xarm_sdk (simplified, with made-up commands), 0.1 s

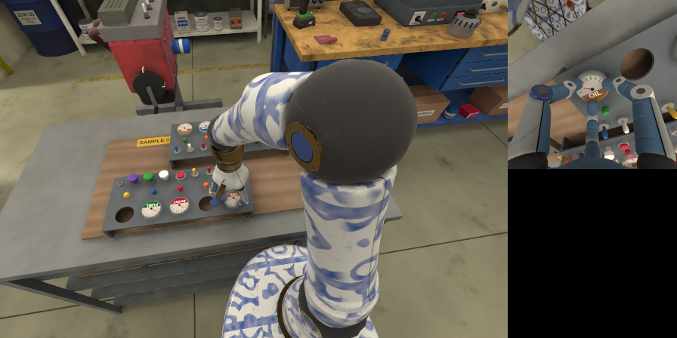R 371 148 947, 0 1 -100, 83 55 1, 35, tips 0 -26 147, 22 12 145, -22 13 145. Base. Camera 12 140 1543, 60 -9 -80, -14 -99 0
arm.set_servo_cartesian([371.0, 148.0, 947.0, 179.7, -0.4, 123.4])
arm.set_gripper_position(210)
arm.move_thumb(0.0, -25.7, 146.5)
arm.move_index(22.2, 12.4, 145.3)
arm.move_middle(-22.1, 12.7, 145.0)
base.move(0.0, 0.0, 0.0)

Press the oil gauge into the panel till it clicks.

arm.set_servo_cartesian([370.3, 144.1, 941.8, 180.4, -0.5, 123.5])
arm.set_gripper_position(155)
arm.move_thumb(0.0, -21.7, 144.5)
arm.move_index(18.2, 10.4, 144.3)
arm.move_middle(-19.1, 10.7, 144.0)
base.move(0.1, 0.0, 0.0)
